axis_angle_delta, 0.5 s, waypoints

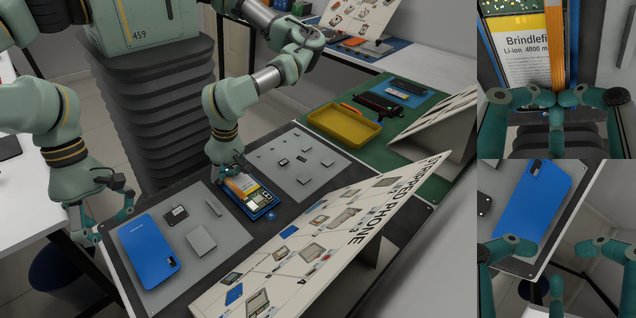R 442 -315 90, 32 -7 -94, 3 -100 9, 48, tips 0 -32 132, 27 16 132, -28 16 132. L 421 -17 17, -6 0 -100, 44 -90 -2, 4, tips 0 11 131, 8 -5 132, -8 -5 131. Base. Camera 793 -271 517, -56 45 -70, 62 78 1

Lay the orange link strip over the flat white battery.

right position: -0.1 -0.1 0.0; gripper: 4.8; thumb: 0.0 0.0 0.0; index: 0.1 0.0 0.0; middle: -0.1 0.0 0.1
left position: 0.0 0.0 0.0; gripper: 2.5; thumb: 0.0 1.0 0.2; index: 1.0 -0.6 0.1; middle: -0.9 -0.5 0.2
base: 0.0 0.0 0.0
